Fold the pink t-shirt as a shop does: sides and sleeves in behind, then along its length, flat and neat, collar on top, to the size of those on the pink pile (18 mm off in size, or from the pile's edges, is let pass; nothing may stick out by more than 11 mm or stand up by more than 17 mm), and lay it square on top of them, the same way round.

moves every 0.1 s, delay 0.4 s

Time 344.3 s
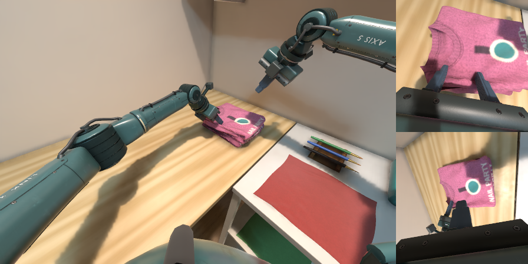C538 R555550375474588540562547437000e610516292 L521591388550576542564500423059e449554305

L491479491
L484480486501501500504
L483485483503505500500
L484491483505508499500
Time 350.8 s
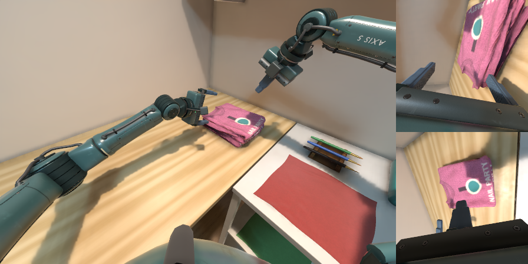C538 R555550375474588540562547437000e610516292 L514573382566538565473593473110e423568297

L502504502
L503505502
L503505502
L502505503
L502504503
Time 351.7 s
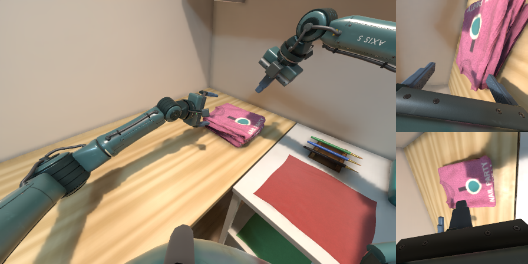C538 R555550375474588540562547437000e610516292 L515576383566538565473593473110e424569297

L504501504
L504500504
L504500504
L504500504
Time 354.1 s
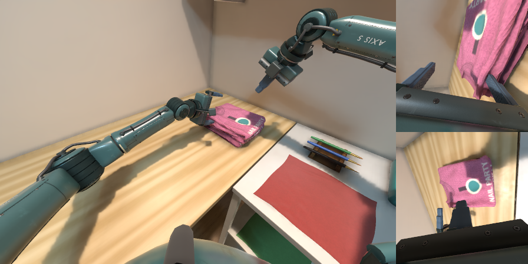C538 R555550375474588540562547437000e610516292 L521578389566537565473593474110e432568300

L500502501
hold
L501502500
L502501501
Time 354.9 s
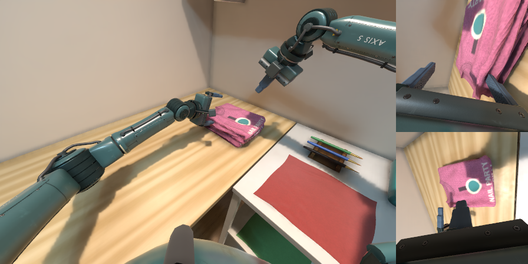C538 R555550375474588540562547437000e610516292 L521578389566537565473593474110e432568300

L503501503
L503501503
L503501503
L503501503
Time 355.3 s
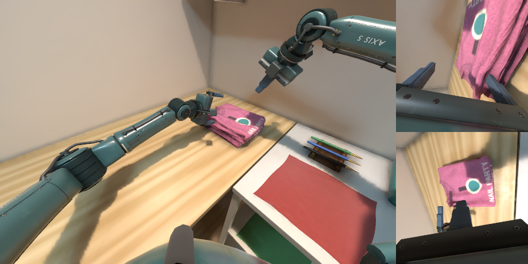C538 R555550375474588540562547437000e610516292 L522579390566537565473593474110e434567300

L503501503
L503501503
L503501503
L503501503
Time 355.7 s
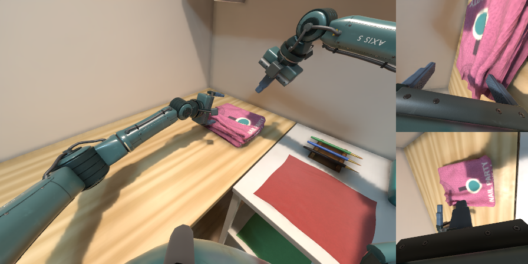C538 R555550375474588540562547437000e610516292 L523579391566537565473593474110e435567301

hold
hold
L501501501
hold
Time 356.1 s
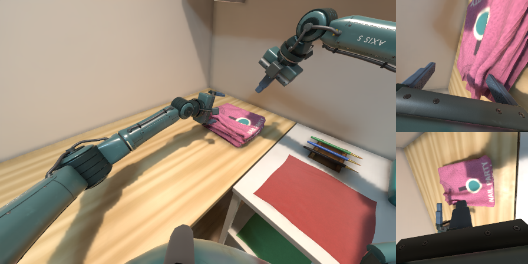C538 R555550375474588541562547437000e610516292 L524579392566538565473593474110e437566301

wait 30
L500498500
L500496500
L499493499500500499500
L498491498
L495490497
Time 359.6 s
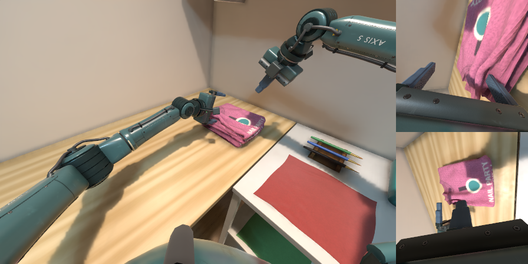C538 R555550375474588541562547437000e610516292 L524579392566538565473593474110e438566301

L494490495
L493491493
L493491492
L492492492
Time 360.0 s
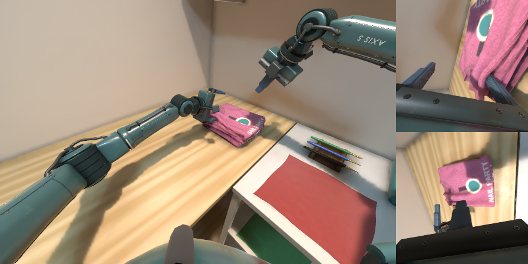C538 R555550375474588540562547437000e610516292 L524576392566537565474593474110e437565301

L491492492
L491493492
L491493492
L491494491
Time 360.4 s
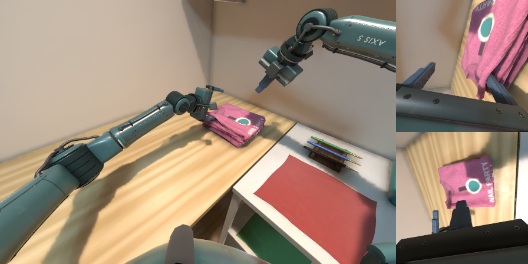C538 R555550375474588540562547437000e610516292 L521572389566537565474593474110e432565301

L491495491
L491496491
L491497491
L491497491
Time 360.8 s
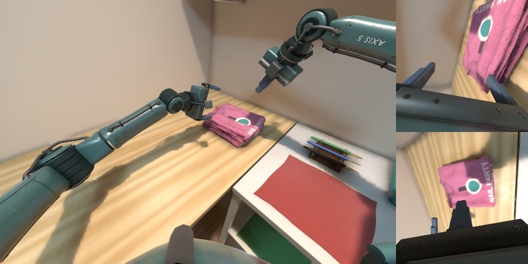C538 R555550375474588540562547437000e610516292 L517569385566537565474593474110e427565300

L491496490
L491497491
L491497491
L490497491
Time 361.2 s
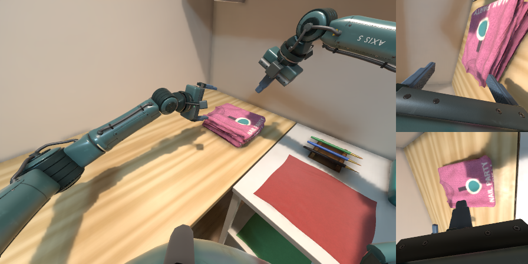C538 R555550375474588540562547437000e610516292 L513567381566537565474593474110e422566298

L490497490
L490498490
L490498490
L491498491
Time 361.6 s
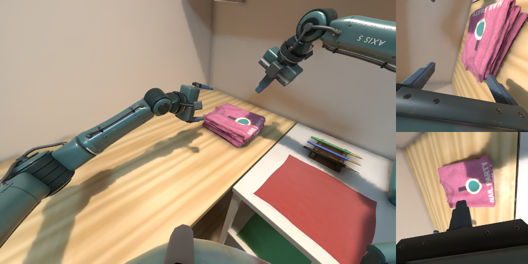C538 R555550375474588540562547437000e610516292 L509565377566537565474593474110e417566296

L491499492
L492499492
L493500493
L495500494
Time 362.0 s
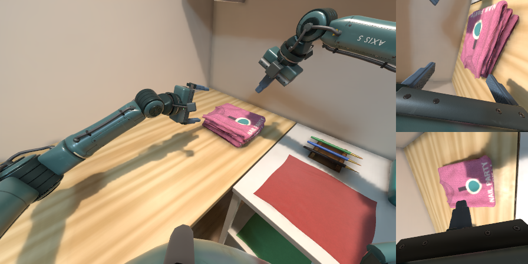C538 R555550375474588540562547437000e610516292 L505565373566537565474593474110e412567293

L496500496
L497500498
hold
hold
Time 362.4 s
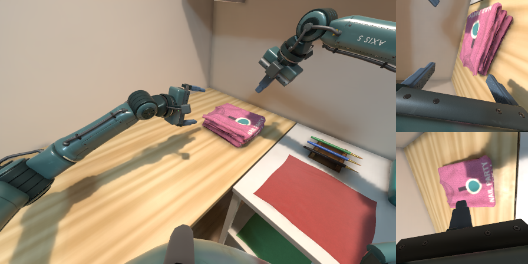C538 R555550375474588540562547437000e610516292 L501564369566537565474593474110e408567291

hold
R502507505
R503514511
R504522516
R505526518
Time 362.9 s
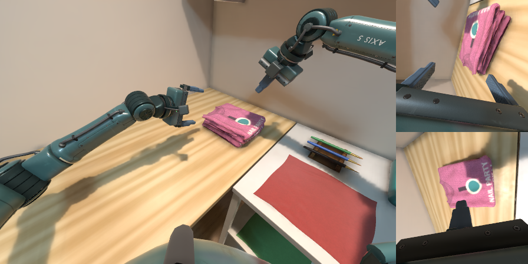C538 R555550375474588540562547437000e610516292 L500564369566537565474593474110e406567290

R506529518
R505530516
R504530515
R504530514
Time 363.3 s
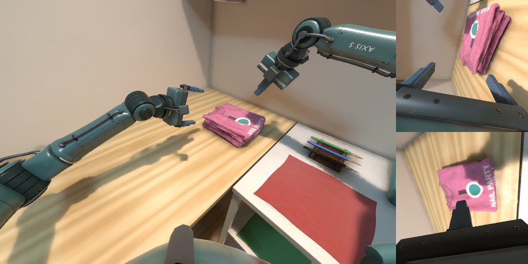C538 R556555379474588540562547437000e609518294 L500564369566537565474593474110e406567290

R504531512
R503530511
R501526508501500499500
R501520506
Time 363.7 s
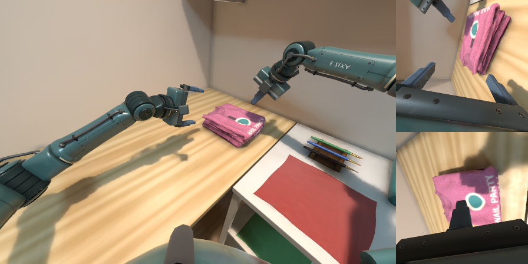C538 R558568386474588540562547437000e607524298 L500564369566537565474593474110e406567290

R501511503
hold
hold
hold
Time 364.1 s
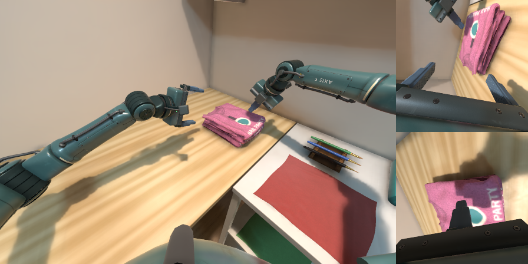C538 R559581391475588541562547437000e604530301 L500564369566537565474593474110e406567290

R500501500
R500502500
R500503500
R500503500
R500504500e499499501
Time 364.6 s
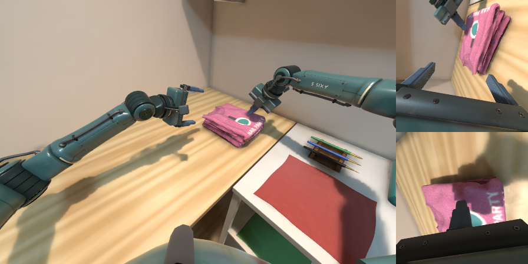C538 R559583392475588541562547437000e604531301 L500564369566537565474593474110e406567290

R500504500e499499501
R500503500e500500500
R500503499
R500503499
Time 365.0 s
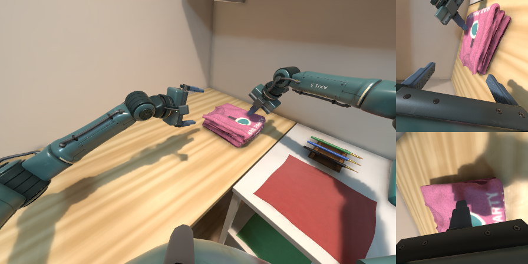C538 R559584392475588541562547437000e604531301 L500564369566537565474593474110e406567290

R500503500
R500503500
R500503500
R500503500499500500500
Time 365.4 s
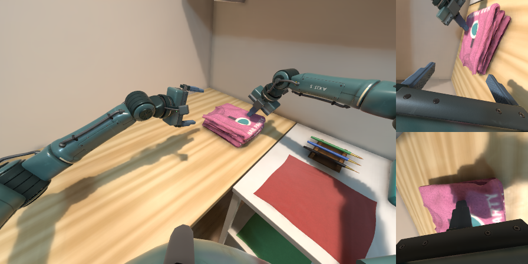C538 R559586392475588541562547437000e604531301 L500564369566537565474593474110e406567290

R500503500
R499503500
R500503500
R500504500
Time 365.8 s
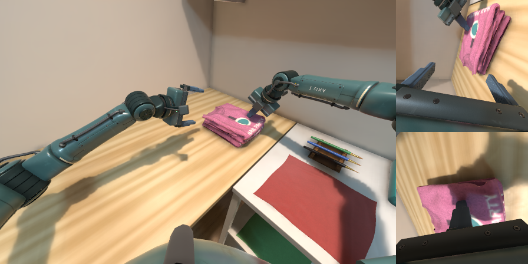C538 R559587392475588541562547437000e604532301 L500564369566537565474593474110e406567290

R500504500
R500504500
R500503500
R500503500
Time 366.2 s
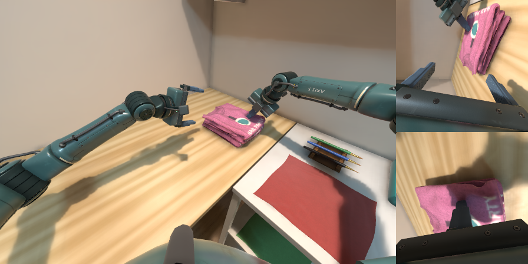C538 R559589392475588540562547437000e604532302 L500564369566537565474593474110e406567290

R500504500
R500500500
hold
hold
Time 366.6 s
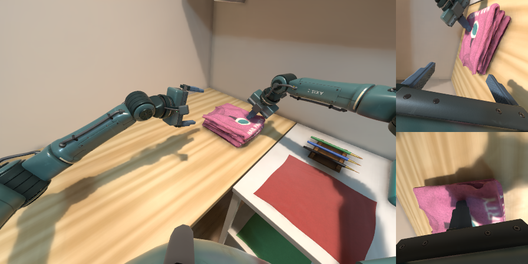C538 R559590392475588540562547437000e604533302 L500564369566537565474593474110e406567290

hold
hold
hold
hold
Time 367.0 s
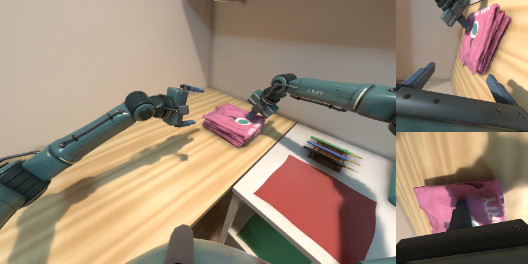C538 R559590392475588540562547437000e604533302 L500564369566537565474593474110e406567290

hold
hold
R500501500
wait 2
R500502500
hold
R500501499
R501501498
R502502498
R502501498
R502501497
R503502497
R503502497
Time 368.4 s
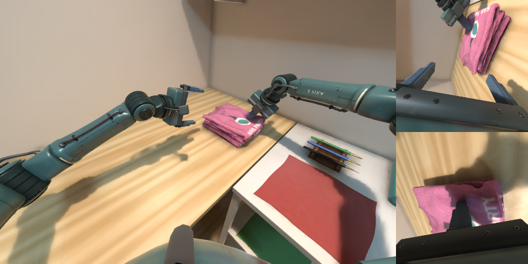C538 R559590392475588540562547437000e604533302 L500564369566537565474593474110e406567290

R502501497
R502501497
R502502497
R502502498
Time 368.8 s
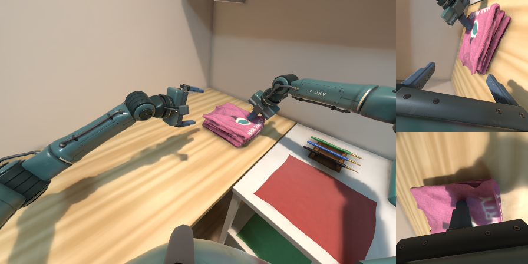C538 R560590391475588541562547437000e605533301 L500564369566537565474593474110e406567290

R503501498
R503501497
hold
hold
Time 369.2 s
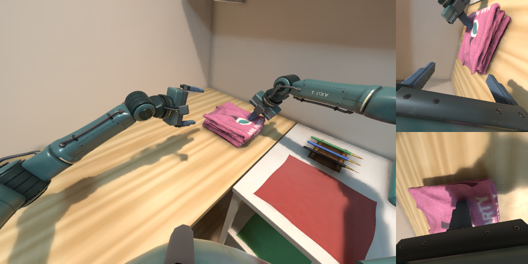C538 R561590390475588541562547437000e606533300 L500564369566537565474593474110e406567290

hold
hold
hold
hold
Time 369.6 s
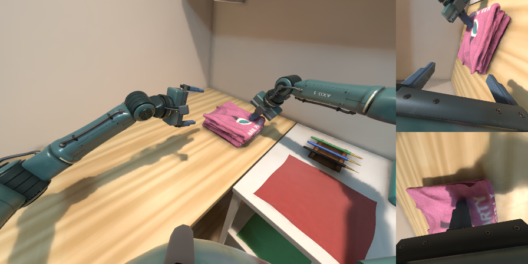C538 R562590389475588541562547437000e607533299 L500564369566537565474593474110e406567290

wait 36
R500499500
R500496500
R500491500500500501500
R500488500500500501510
R500487500500500500506
R500487500500500499510
R501488499499500499500
R501488498498500499515
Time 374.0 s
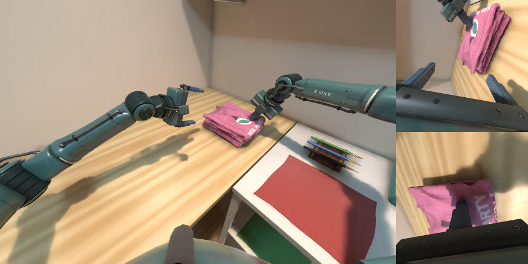C538 R562589389475588540562547437000e607532299 L500564369566537565474593474110e406567290

R502488498498500498500
R503489497498500498508
R504490496
R504490495499500499504
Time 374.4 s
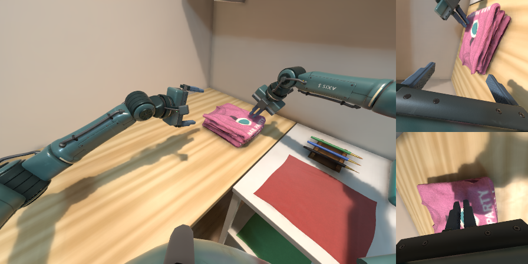C538 R562583388475588540562546437010e607530299 L500564369566537565474593474110e406567290

R503491496498500498500
R502494497
R501497498
R501499499
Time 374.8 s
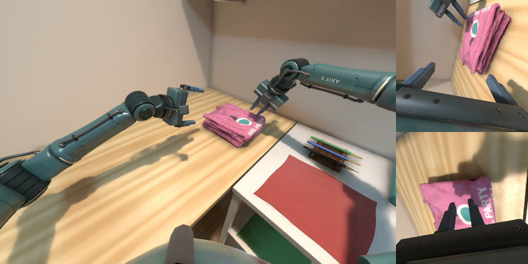C538 R563578387477590537563543435026e607528298 L500564369566537565474593474110e406567290

hold
hold
hold
hold
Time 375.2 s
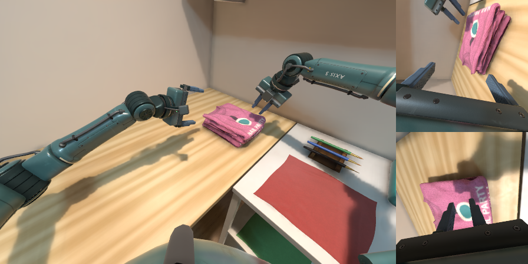C538 R564576385479591536564541435030e607527298 L500564369566537565474593474110e406567290

hold
R500501500
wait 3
R497500510502501500494
R493500520505502499485
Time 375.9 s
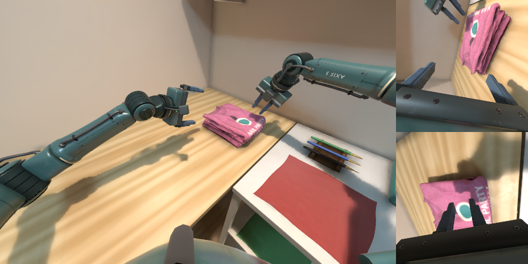C538 R564576386479591536564541435030e607527298 L500564369566537565474593474110e406567290

R488500528507503498500
R486500532508503498490
R485500534509503498500
R485500533509504498493
R485501530508503499500
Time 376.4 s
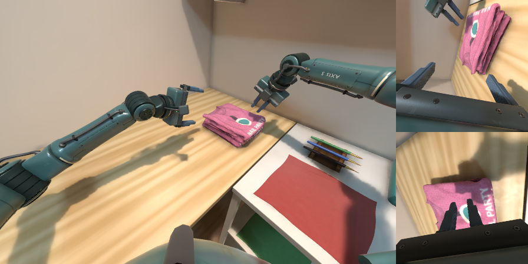C538 R563576390480590539563542435018e605527300 L500564369566537565474593474110e406567290

R486503528507502499500
R486510526
R486516525
R488519520
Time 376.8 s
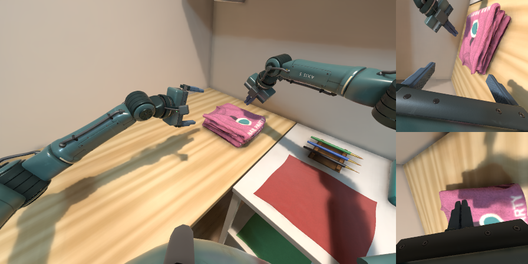C538 R557576402484586549562548437002e594528307 L500564369566537565474593474110e406567290

R492516515
R496509508
hold
hold
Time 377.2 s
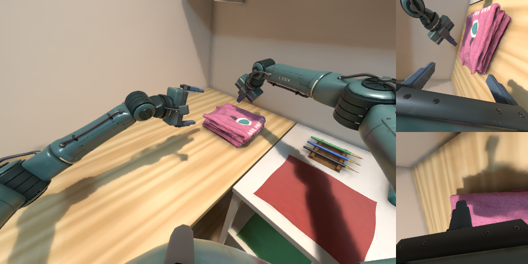C538 R550580415486582555560551439000e581533313 L500564369566537565474593474110e406567290

hold
R500500500
R500501500
R500503500
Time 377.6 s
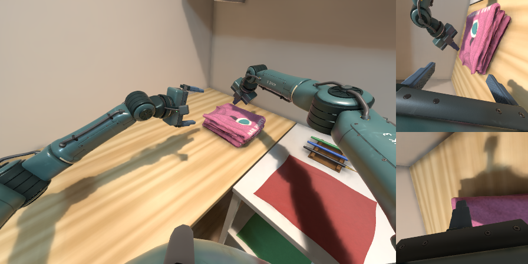C538 R548585419486582555560552439000e573537315 L500564369566537565474593474110e406567290

R500504500
R500503500
R500503500
R500503500
R501503500
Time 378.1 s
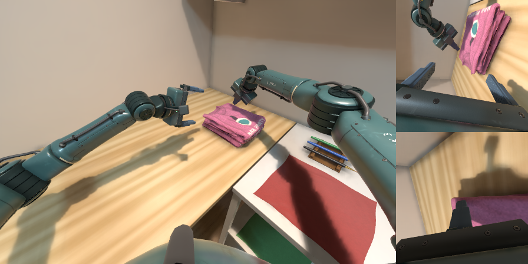C538 R548585419486582555560552439000e573537315 L500564369566537565474593474110e406567290

R500503501
R500504501
R500503500
R501503500
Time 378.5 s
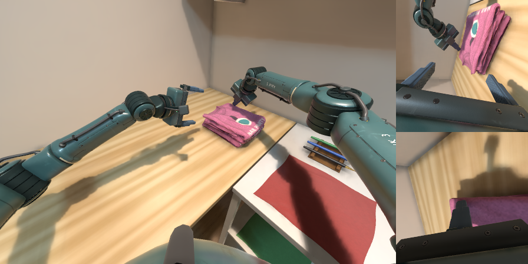C538 R548587419486582555560552439000e573538315 L500564369566537565474593474110e406567290

R501503500
R500504500
R500503500
R500503500500501499500
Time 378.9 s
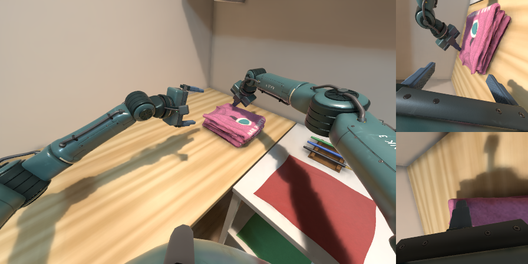C538 R548588419486582555560552439000e573539316 L500564369566537565474593474110e406567290

R500503500
R500503500
R500504500
R500504500
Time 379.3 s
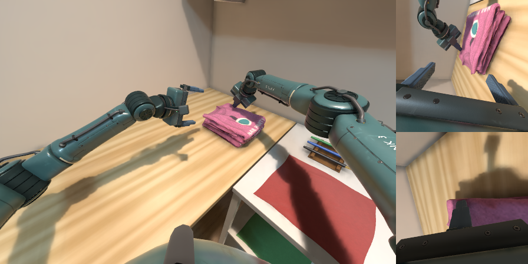C538 R548589419486582555560552439000e573540316 L500564369566537565474593474110e406567290

R500504500
R500500500
hold
hold
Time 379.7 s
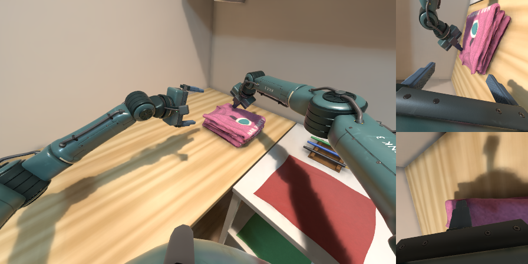C538 R548591419487582556560551439000e573540316 L500564369566537565474593474110e406567290

hold
hold
hold
hold
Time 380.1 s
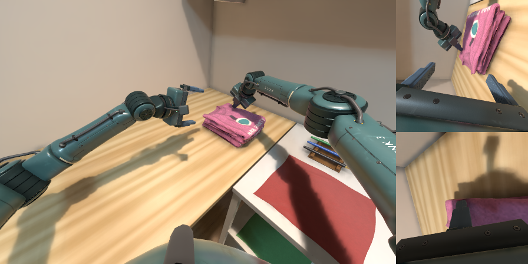C538 R548590419487582556560551439000e573540316 L500564369566537565474593474110e406567290

hold
R500501500
R500502500
hold
R501501500
R501501499
R501502498
R502502497
R502501497
R502501497
R502502497
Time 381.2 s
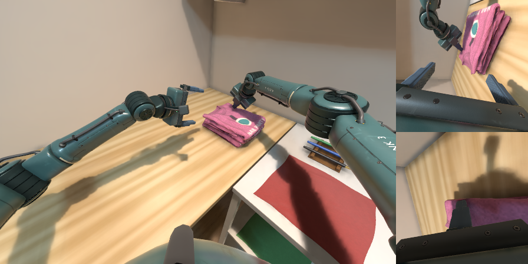C538 R548591419487582556560551439000e573540316 L500564369566537565474593474110e406567290

R502502497
R502501496
R502502496
R502502497
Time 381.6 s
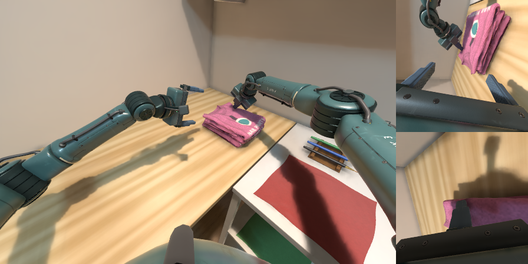C538 R549590418487582556560551439000e576539315 L500564369566537565474593474110e406567290

R502502497
R503502496
R503501496
R503502497
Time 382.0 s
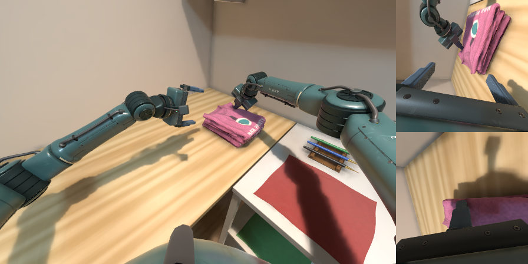C538 R549590417487582556560552439000e578539314 L500564369566537565474593474110e406567290

R502502498
hold
hold
hold
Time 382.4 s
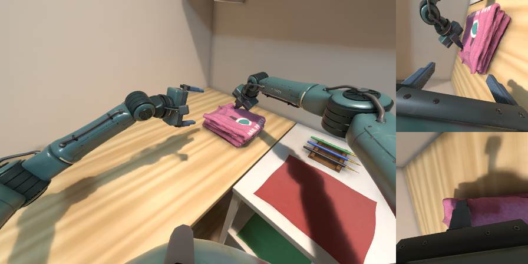C538 R550590415487582556560552439000e581538314 L500564369566537565474593474110e406567290

hold
R501497499
R501492499
R501487500
R500483501500499501510
R500480498499499501509
R500478495499499501512
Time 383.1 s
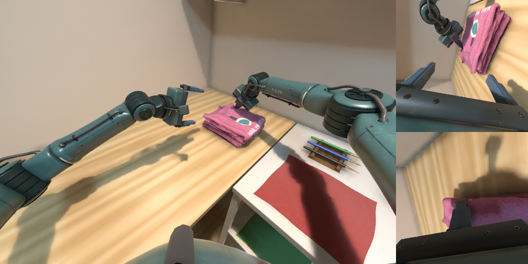C538 R550590415487582556560551439000e581538313 L500564369566537565474593474110e406567290

R499477491499499502500
R500478488498499502514
R500480487498499501500
R500481487498499501514
